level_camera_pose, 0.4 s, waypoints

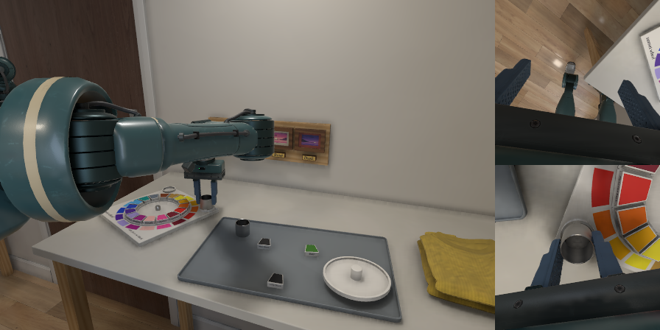R -131 406 884, -1 100 0, -99 -1 16, 36. L -613 229 836, 0 100 0, 100 0 3, 110. Base. Camera 450, -1 32 95, 100 2 0
R467601471499600500401499516036 L347557459500600500600500503110 B500500500

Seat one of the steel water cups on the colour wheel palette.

R467603471499600500401499515029
